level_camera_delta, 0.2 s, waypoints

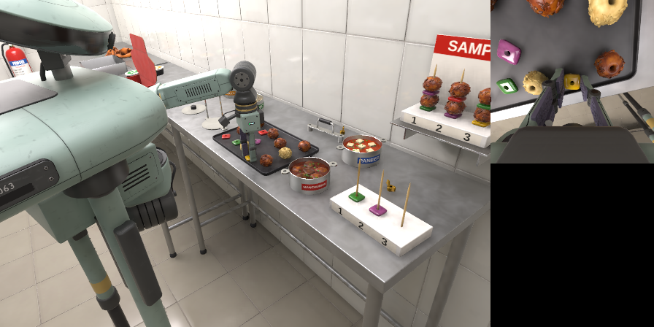R -31 512 897, 0 100 0, 28 0 -96, 28. Base. Camera 536, -5 52 85, 100 10 0

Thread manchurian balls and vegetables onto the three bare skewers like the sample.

R503473497500500500498 B500500500
